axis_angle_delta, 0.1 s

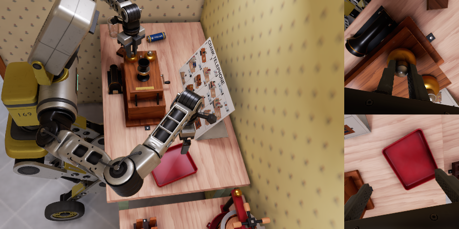R 460 -221 922, 0 0 -100, 0 -100 0, 110. L 324 230 891, 0 0 -100, 81 58 1, 22. Base. Camera 253 -725 1844, 17 54 -83, 98 -16 10

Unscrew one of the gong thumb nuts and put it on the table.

left position: 0.0 0.0 0.0; rotation: 0.00 0.01 1.00 5.8; gripper: 0.0
